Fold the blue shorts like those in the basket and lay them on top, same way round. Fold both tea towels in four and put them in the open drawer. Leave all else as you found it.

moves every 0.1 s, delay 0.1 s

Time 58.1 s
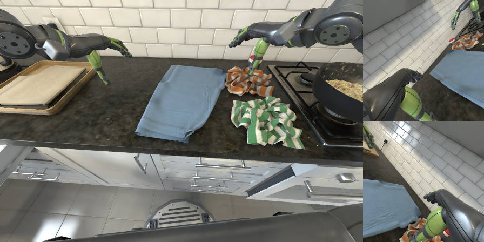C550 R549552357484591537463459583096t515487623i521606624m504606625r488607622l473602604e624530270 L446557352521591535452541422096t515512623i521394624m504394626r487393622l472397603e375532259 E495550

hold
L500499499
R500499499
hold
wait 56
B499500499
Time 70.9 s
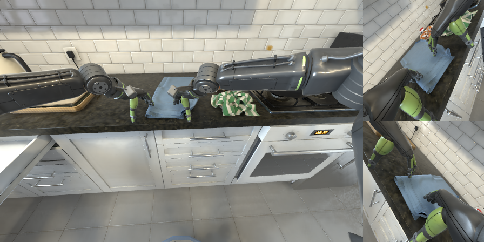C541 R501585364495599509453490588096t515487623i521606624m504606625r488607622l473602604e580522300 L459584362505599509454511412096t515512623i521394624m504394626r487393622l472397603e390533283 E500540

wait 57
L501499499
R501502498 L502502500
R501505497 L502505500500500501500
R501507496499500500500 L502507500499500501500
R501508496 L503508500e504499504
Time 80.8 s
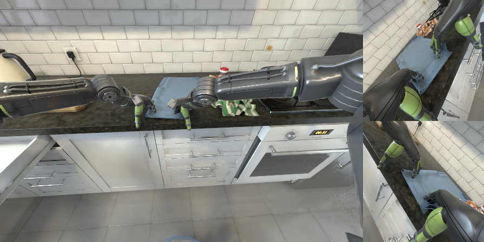C540 R501594360497600507453493588096t515487623i521605625m504606625r488607622l472602603e580524301 L461593364504600507454508412096t515512623i521401626m504394625r488393621l472397603e392535287 E500540

Ri500502499
R501502499500500500500 Lm501499500
R502504496504500502500i500503499 L499504495503500499500i500506501
R502507492507500504500 L499507491507500497500i500507502
R502508490509500505500i500503499m500499501 L499508489509500495500
R501507490509500505500 L499508489509500495500
R500507491509500505500m500497501 L499509489509500495500
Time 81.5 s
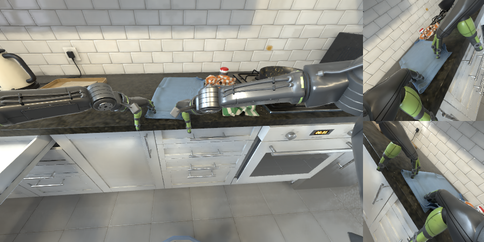C540 R501596358492598517454481587096t515487623i521607624m504608625r488607622l472602603e584526301 L460595362509598518454520413096t515512623i521401626m505393625r488393621l472397603e387538284 E500540

R500508492509500506500 L500509489509500495500m499501500
R500508493510500506500i501499500m500496500 L500510490509500495500i500506501
R501508493510500505500 L500510490509500495500
R500507493510500505500i501498501m500495501e511522501 L500510490509500495500i500506501
R500507493509500506500i500498501 L500509491509500495500
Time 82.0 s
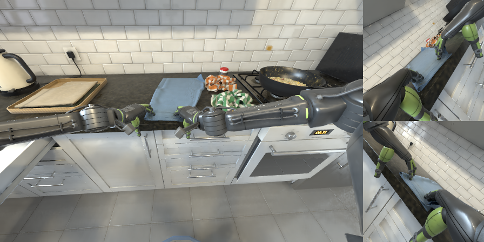C540 R501599355482592535457460581096t515488623i521608623m504608625r488607622l472603603e591539302 L460598358519591536457541419096t515512623i520399626m504393625r488393621l472397603e380549277 E500540

R500508493509499506500 L501509491509500495500
R500508493510499505500i500497501 L501509492509500495500i501508502
R500507494510500505500m501495501 L501509492509500495500i501509502
R499507494509500506500 L501509492509500495500i501510502
R499508494509500506500e502524500 L501509492509500495500m501501500e498514493
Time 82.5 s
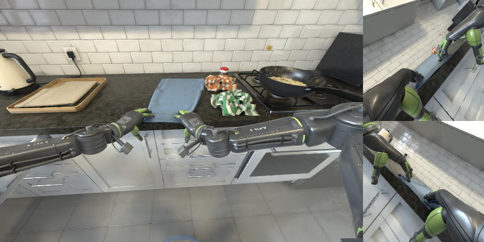C540 R500601353473581552461441571096t515487623i521607624m504607625r488607622l472603603e595552302 L461601355527580553463559429096t515512623i521398625m504393625r488393621l472397603e375563271 E500540

R499508494510500505500 L501509493509500495500e497519490
R499508495510500505500i500497501 L501508493509501495500
R499508495510500505500m500495501 L501509493509501495500
R499507495509500505500 L502509493510500495500m500501500
R499507496509500506500 L502508493510500495500r500499500
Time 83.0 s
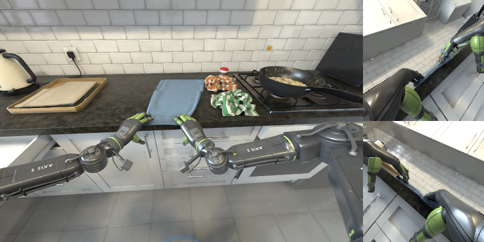C540 R499604351465566567469425558096t515487623i521607624m504607625r488607622l472603603e596566302 L462603352535566567469575442096t515512623i521398625m505393625r488393621l472397603e375574265 E500540

R498507496510500506500 L502508494509500495500m499501500
R498507496510500505500i500497501m501495500 L502508495509500495500
R498507496510499505500 L502508494509500495500r500501500
R498507496510499505500i500496501e493517499 L502507494510501495500
R498507497509500505500e492515500 L503507495510501495500m500501501
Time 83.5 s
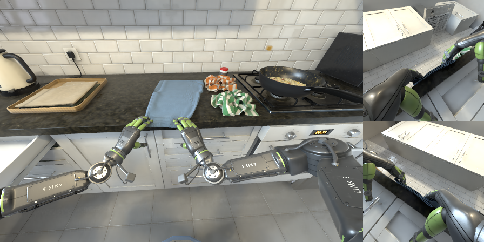C540 R498606350459547578477412542096t515487623i521606624m504606625r488607622l472603603e595577300 L463606350540548578478588458096t515512623i521398625m504394625r487392621l472397603e376584262 E500540

R498507498509500505500e491515500 L503507495509500495500
R498506498510500505500r499499499 L502507495509500495500r500501501
R498506498509500505500i500497500m500495501 L502507496509500495500
R499504498506500504500i500498500 L502505498506500497500
Ri500502500m500497501
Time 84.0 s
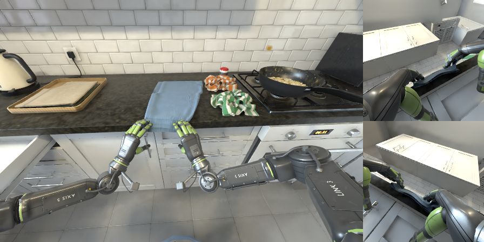C540 R496608349455528585487404525096t515487623i521602625m504605625r487607621l472603603e590585300 L464607348545528585487596475096t515512623i521403626m504393626r487392621l472397603e380592263 E500540

Ri500504500 Li500504501
Rm500499501r500500501 Lr500502501
Ri500501500 Li499503501m499502500r500503501
Rm500500501 Li499502500
hold
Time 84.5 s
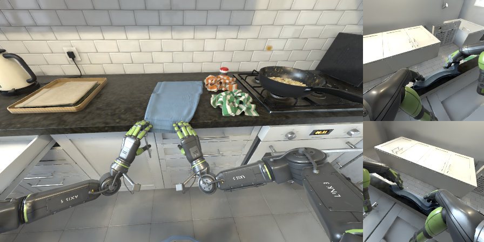C540 R496609349454525585488403522096t515487623i521605624m504604626r487607622l472603603e589587300 L464608348545525586488597478096t515512623i521406627m504393626r487392622l472397603e380593263 E500540

Rr500499500 Li500501500m500502500r500503500
Rm500500499 L500501500i499500500
Lm500503500
hold
Li500499500
Rm500501500
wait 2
Li500500499
Li500499499r501503501
hold
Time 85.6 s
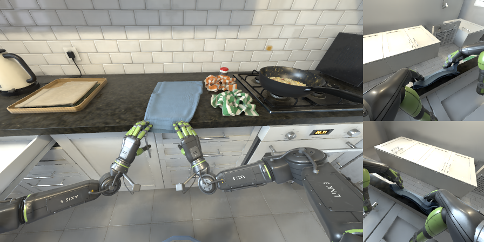C540 R496609349454526585488403523096t515487623i521606624m504606625r487607621l472603603e590587300 L464608348545526586488597478096t515512623i521403626m504394625r487393621l472397603e380592263 E500540

Li500501501
Rr500499501 Li500503501
Li500502501m501502501
hold
Rm499500501 Lr500503501
Li499500499m500502500
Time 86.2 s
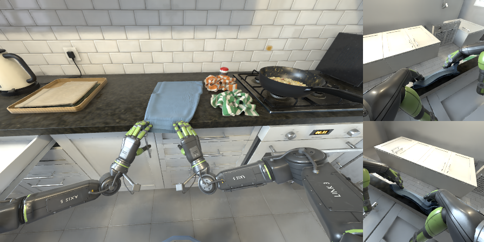C540 R496609349454526585488403523096t515487623i521606624m504607625r487607622l472603603e590587300 L464608348545525586488597478096t515512623i521403627m505394625r488393621l472397603e380592263 E500540

hold
Li499499499
Rm500499500 Lr500503502
Rr501498500 Li500501501
Rm500499499 Li500502501m499502501
Li500503501r499503501
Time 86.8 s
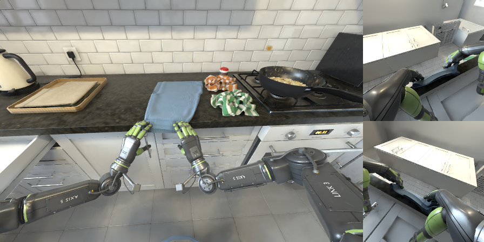C540 R496609349454526585488403523096t515487623i521606624m504606626r488607622l472603603e590587300 L464608348545526586488597478096t515512623i521402626m504393625r488393622l472397603e380592263 E500540

Rr500499500 Lr499503500
Lm500503500
hold
Lm500502500
Rm501500500r499499500
Rm501500501
hold
Lr500503500
Rm500499500
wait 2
Rm499499500r500500501 Lr501502501
Li500501500
Rt500504501i500495501m500496500r500495500l500497502 Lt500494501i500502501m500505500r500507501l500503502
R500498500t500505501i500492501m500495500l500496502 L500499500t500490502i500503500r500506500l500504502
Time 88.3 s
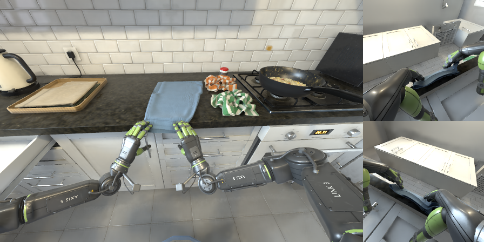C540 R496609349454526585488403523096t515488623i521605624m504606625r487607622l472603603e590587300 L464608348545525586488597478096t515512623i521404626m504394625r488393621l472397603e380592263 E500540

R500497500t500506501i500493501m500495500l500496502 L501498500t500491501i500501499m500505500r500506500l500504502
R500496500t500507501i500495500m500495500r500494500l500495502 L501497500t500493500m500506500r500506500l500505502
R501496500t500506500i500495500m500495500r500494500l500495502 L501497499t500495500i500501499m500506500r500507501l500505502
R501496499t500505500i500495500m500495500r500494500l500495502 L501496499t499495500i500503500m500506501r500507501l500505502
R500495499t500504500i500495500m500494500r500493501l499494501 L501496499t500494500i500504500m500506501r500507501l500506501
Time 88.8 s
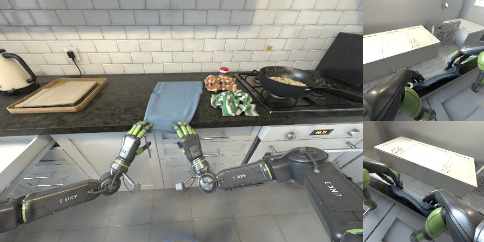C540 R496607349454526585488403523084t515498624i521594625m504599625r488599621l473591608e590586300 L464606348545526586488597477081t515499624i521406626m504400625r487399621l473409608e380592263 E500540

R500495499t500505500i500495500m500495500r500493501l499496500 L501496499t500494500i500504500m500506500
R500495499t500505500i500495500m500494500r500494500l500498500 L501496499t500495500i500504500r500505500
R500496499t500505500i500495500m500495500r500495500 L501495499t500495500i500504500m500505500r500505500l499499499
R500496500t500505500i500495500m500495500r500495500 L501495500t500495500i500504500m500505500r500505500l499497498
R501495500t500505500i500495500m500495500r500495500l499503498 L501495500t500496500i500504500m500505500r500506500l499497498
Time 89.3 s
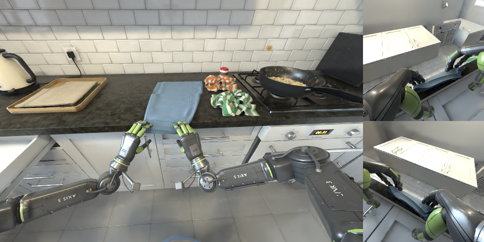C540 R496605349454526585488403523069t515505624i521586625m504591625r487591621l474583611e590585300 L465605348545526586488597477066t515491624i521412626m504407625r487406621l474418611e380591263 E500540

R501495500t500505500i500495500m500495500r500495500l499507498 L501495500t500496500i500504500m500505500r500505500l499493498
R500496500t500505500i500495500m500495500r500495500l499508498 L501495500t500496500i500504500m500505500r500505500l499492498
R500496500t500505500i500495500m500495500r500495500 L501495500t500496500i500504500m500505500r500505500
R500496500t500504500i500495500m500495500r500495500 L501495500t500497500i500505500m500505500r500505500
R500496500t500504500i500495500m500495500r500495500 L501496500t500497500i500505500m500505500r500505500
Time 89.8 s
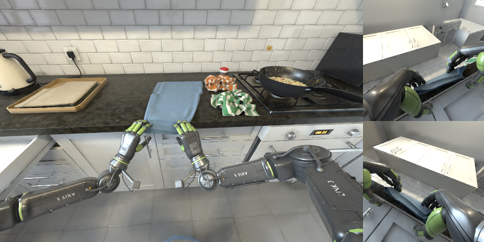C540 R496603349454526585488403523052t515513624i521578625m504583625r488583622l473590609e591584300 L465602348545526586488597477052t515485624i521420626m504415625r487414621l473410609e379591263 E500540

R500495500t500504500i500495500m500495500r500495500 L501496500t500497500i500505500m500505500r500505500
R500495499t500504500i500495500m500495500r500495500 L501495499t500497500i500505500m500505500r500505500
R500496499t500504500i500495500m500495500r500495500e499496502 L501495499t500497500i500505500m500505500r500505500
R500496500t500503500i500495500m500495500r500495500 L501496500t500497500i500506500m500505500r500505500
R500495500t500503500i500495500m500495500r500495500 L501496500t500502500i500506500m500505500r500505500
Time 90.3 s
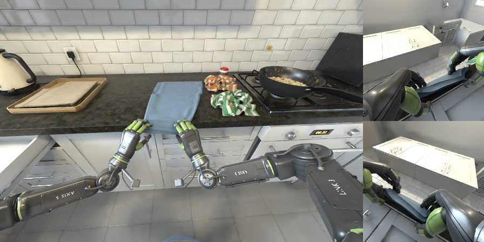C540 R495601349454526585488403523040t515518624i521571625m504576625r488576622l473591609e591583301 L465601348545526586488597477042t515481624i521427626m504421625r487420621l472410609e379590263 E500540

R501495500t500504500i500495500m500495500r500495500 L501496500i500506500m500505500r500505500
R501496500i500495500m500495500r500495500 L501496500i500506500m500505500r500505500
R500496500t500504500i500494500m500495500r500495500 L501496499i500506500m500505500r500505500
R500495500t500504500i500494500m500495500r500495500 L501495499i500506500m500505500r500505500
R500495500t500504500i500494500m500495500r500495500 L501495500i500506500m500505500r500505500
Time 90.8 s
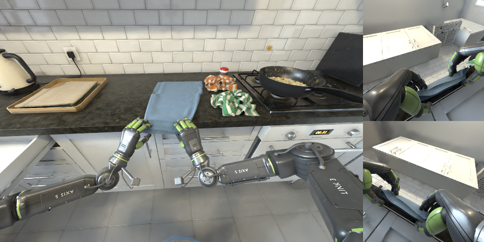C540 R495600350454526585488403523028t515522625i521563626m504569625r488569622l473591609e591582301 L465599349545526586488597477036t515483624i521436626m504429625r487427622l472410609e379590263 E500540

R500496500t500504500i500494500m500495500r500495500 L501495500i500507500m500505500r500505500
R500496500t500505500i500494500m500495500r500495500 L501495500i500507500m500505500r500505500
R500495499t499505500i500493500m500495500r500494500 L501495500i500507499m500506500r500505500
R500495499t499505500i500493499m500495500r500494500 L501496500i500507499m500506500r500505500
R501496500t500506500i500492499m500495500r500494500 L501496500i500507499m500506500r500505500
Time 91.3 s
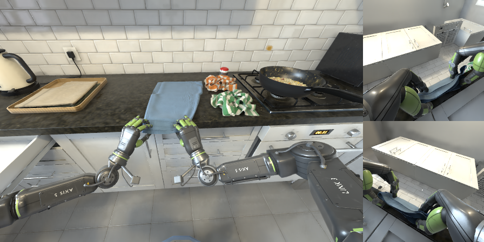C540 R495598350454526585488403523016t515527625i521555627m504561626r488561622l473591609e591581301 L466597349545526586488597477027t515483624i521446626m504437626r488434622l472410609e379589263 E500540

R501496500t500506499i500493498m500495500r500494500 L501495500m500506499r500505500
R500496500t500507500m500495500r500494499 L501495500i500505499m500506499r500506500
R500496500m500494500r500494499 L501496499m500506500r500506500
Rt500507499m500494499r500494499 L501497499m500505500r500506500
Rt500507499m500494499r500495500 Lm500505500r500506500
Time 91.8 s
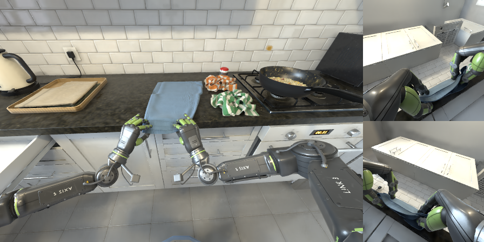C540 R495596351454526585488403523005t515532626i521550626m504554626r487552622l472591609e591580301 L466595350545526586488597477019t515483624i521453624m504446626r488443622l472410609e379589264 E500540

Rt500504499m500493499r500495500 Lm500506499r500506499
Rt500507498i499498499m500497499 Lm500506499r500507499
R501499500t502522492i499490496m500494496l500499500 Lt500492499i500502499m500502498r500507499
Rt504534486i498483493m501491495 Lt501478496i499509496m500504497
Rt505539481i498479490m501488493l500498501 Lt503466490i498514493m501508495l500501500
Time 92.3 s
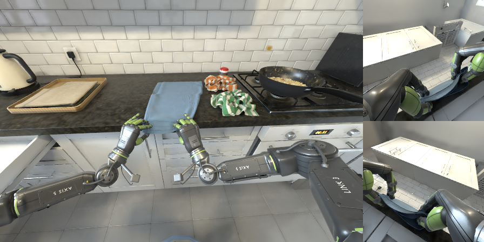C540 R495596351454526585488403523002t515534625i522550626m504552626r487549623l472589609e591580302 L466595350545526586488597477011t515479624i521457623m504450625r487449623l472410609e379589264 E500540

Rl500497501 Lt503466488i498513492m501510495r502507497
Li498514492l500502500
Rm501489494l500499500 Lt503469488m500509496l501502501
Lt503469488m500510496l500503501
Ll500502500
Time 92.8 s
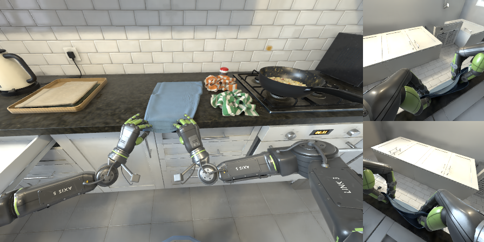C540 R495596351454526585488403523001t514535625i520551626m504552626r487549622l472587610e591580302 L466594350545525586488597478002t516471623i521454624m504453624r488452622l472413610e379589264 E500540

Rl500499500 Lt503469487l500499500
Lr500504498l500499500
hold
Ll501500500
hold
Lr501504498l500499500
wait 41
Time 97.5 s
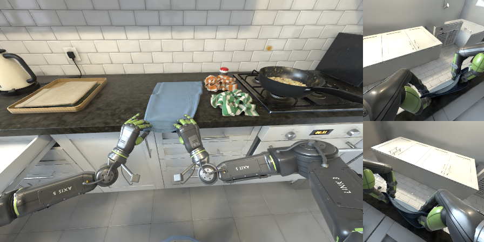C540 R495596351454526585488403523001t514536625i520551626m504552626r487549622l472586610e591580302 L466594350545525586488597478002t517471623i521454624m507454625r488453621l472412610e379589264 E500540

hold
hold
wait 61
R500494498498500500500 L501496499498500500500
R500487497497500500500e503489502 L501490497496500500500
R501483496496500500500 L501485496496500500500t502469487e494488499
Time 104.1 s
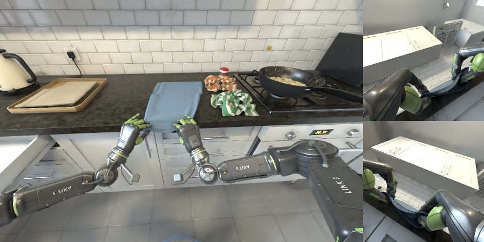C540 R495595351454527585488404524000t514536625i520551626m504552626r487548622l472586610e592580301 L466594349545526585488596477001t517471623i521454624m507454625r488454621l472412610e378588264 E500540

R501482495496500500500 L501482495496500500500
R501481494496500500500 L500481495496500500500
R501480495495500500500 L500479495495500500500
R500477496493500500500 L501477495492500500500
R500475496491500500500e504478502 L501475495490500500500
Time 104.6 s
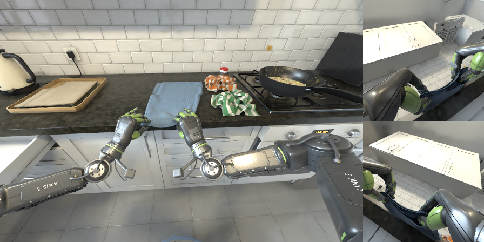C540 R495586348454534582488406532000t514536625i520551626m504552626r487548622l472586610e594573302 L466585347545534583488594468001t517470623i521454624m507454625r488457620l472412610e376582262 E500540

R501474495489500500500e503473502 L501474495489500500500
R501473495489500500500e505475500 L501474495489500500500
R501473496488500500500e503474500 L501474496489500500500
R501473497488500500500e502472499 L501474497488500500500e498489502
R501476498488500500500e502473498 L500476498487500500500e499477504
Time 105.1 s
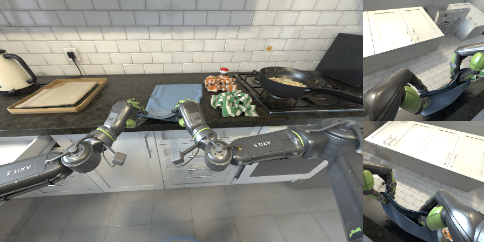C540 R495572346454552572488416553000t514536625i520551626m504552626r487547622l472586610e596557302 L466571345545551573488585448001t517471624i521454624m507455625r488457619l472412610e373570263 E500540

R501476499488500500500e501473497 L501477499488500500500
R501479500488500500500e502474496 L500478500488500500500
R501480500489500500500 L501481500488500500500
R501481500490500500500 L501482500489500500500
R501483500490500500500 L501483499490500500500
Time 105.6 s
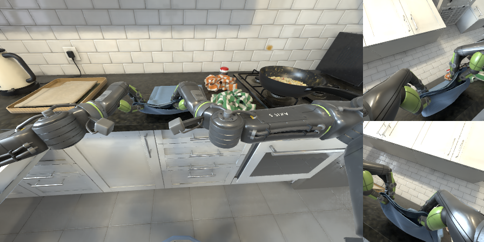C540 R495560346454566559487429569000t513536625i520550626m504552626r487547622l472586610e597543300 L466559345545566560488571430001t516471624i521454624m507455625r488457619l472412610e373557266 E500540

R501486500491500500500 L501485499491500500500
R501486499492500500500 L501487500492500500500
R501487500492500500500 L501488500492500500500t503468487
R501489499493500500500 L501489499493500500500
R501493499 L501493499496500500500
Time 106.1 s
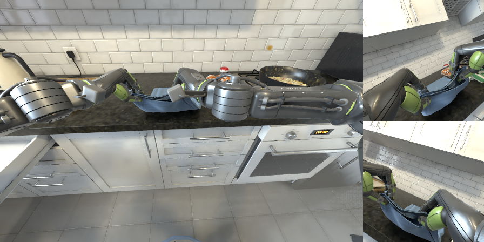C540 R495554346454575548487441580000t513536625i520550626m504552626r487547622l472586610e597537298 L466553345545575549488559420001t516471624i521454624m507455625r488457619l472412610e375551268 E500540

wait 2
Lt503468486
hold
L501498498
R501498498
L501499498
hold
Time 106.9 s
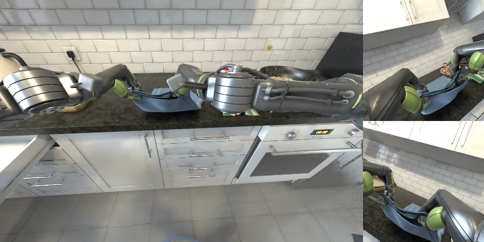C540 R495552346454576546487443581000t513536625i520550626m504552626r487547622l472586610e596536298 L466552345545576546488557418001t516470624i521454624m507455625r488457619l472412610e375550269 E500540

hold
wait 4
B503500500
B511501500
R501500500 L501499500 B522502500
R501501503499500500500 B532503500
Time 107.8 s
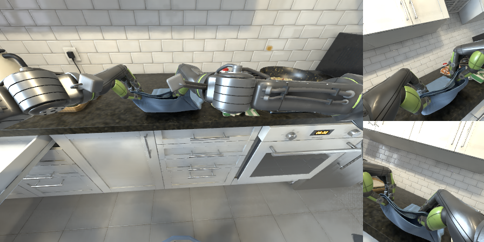C540 R495552346454576546487443581001t513536625i520550626m504552626r487547622l472586610e596536299 L466552345545576547488557419001t516470624i521454624m507455625r488457619l472412610e375550270 E500540

B542504500
B550504499
B554505499
B555505499
B555505500
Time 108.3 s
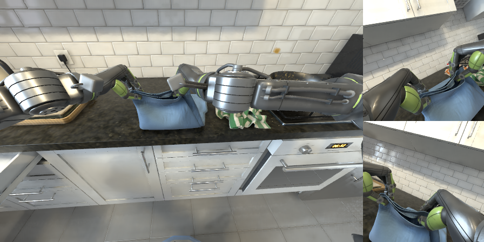C540 R495552346454576546488444582001t513536625i520550626m504552626r487547622l472586610e596536298 L466552345545576546488557418001t516470624i521454624m507455625r488457619l472412610e375550269 E500540

B553505500
B547505500
B541504499
B532503499
B522502500
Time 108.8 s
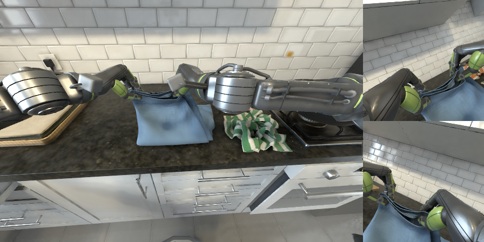C541 R495553345454576546487444582001t513536625i520550626m504552626r487547622l472586610e597535297 L466552344545576546488556418001t516470624i521454624m507455625r488457619l472412610e375550268 E500540

B510501500
hold
hold
hold
hold
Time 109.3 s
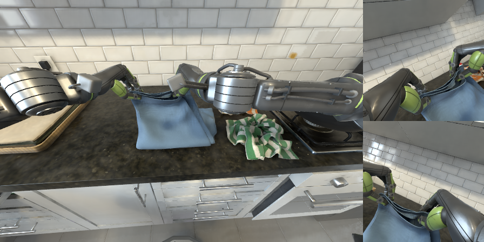C540 R495552345454576546487443581001t513536625i520550626m504552626r487547622l472586610e597535298 L466551344545576547488557419001t516470624i521454624m507455625r488457619l472412610e375550269 E500540

hold
hold
hold
hold
R501499499
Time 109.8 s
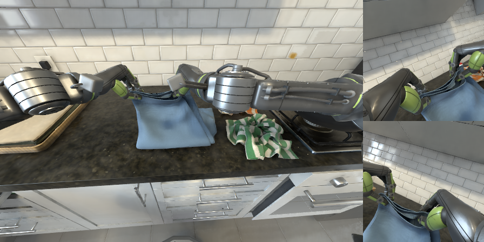C541 R495553346454576546487444582001t513536625i520550626m504552626r487547622l472586610e596536298 L466552345545576546488556418001t516470624i521454624m507455625r488457619l472412610e375550269 E500540

hold
L501499500
hold
E503508
E508525
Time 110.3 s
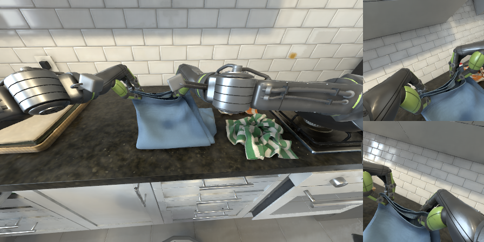C541 R495553346454576546488444582001t513536625i520550626m504552626r487547622l472586610e597536298 L466552345545576546488557418001t516470624i521454624m507455625r488457619l472412610e375550269 E500540

E512540
E512540
hold
hold
hold
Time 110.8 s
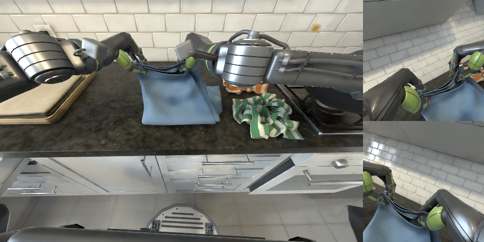C550 R500549347457576548491444582001t513536625i520550626m504552626r487547622l472586610e600532294 L472549348547576544484557419001t516470624i521454624m507455625r488457619l472412610e377547277 E503549

hold
hold
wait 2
R500500505497500500500 L500501505497500500500
R500501512494500500500 L500502511494500500500
R500503515493500500500 L500503514493500500500
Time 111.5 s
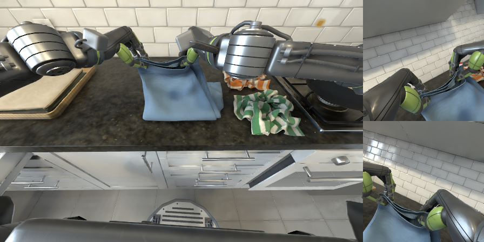C550 R501550350457578545492447585001t513536625i520550626m504552626r487547622l472586610e599532295 L472549351548578540484553417001t516470624i521454624m507455625r488457619l472412610e378546279 E503550

R500503515493500500500 L500503514493500500500
R500504515493500500500 L499504514493500500500
R500504515492500500500 L499505515492500500500
R500505517491500500500 L499506516491500500500
R500507518491500500500e490497505 L500507517491500500500
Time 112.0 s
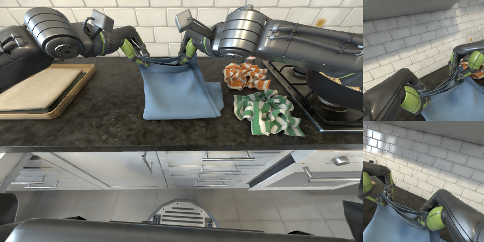C550 R500553358457584534492459591000t513536625i520550626m504552626r487547622l472586610e597532296 L471552358548583529484541410001t516470624i521454624m507455625r488457619l472412610e381546283 E503550

R500508519491500500500 L500508517491500500500
R500508519490500500500 L499509518490500500500
R500510518489500499500 L499510518489500500500
R500511518489500499500 L500510517489500500500
R500512518490500500500 L500511516490499500500e512497512
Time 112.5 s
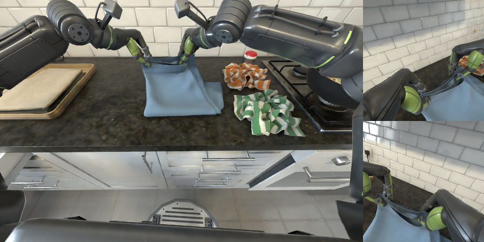C551 R500559369458590514491481598000t513536625i520550626m504552626r487547622l472586610e589533301 L471559368548587510484520403001t516470624i521454624m507455625r488457619l472412610e388545291 E503550

R500512517490500500500 L499512516490499500500
R500513515490500500500 L500513515491500500500
R500514515491501500500 L500514514491500500500
R501514514492501500500 L500514513491500500500
R501514512492500500500 L500515512492500500500
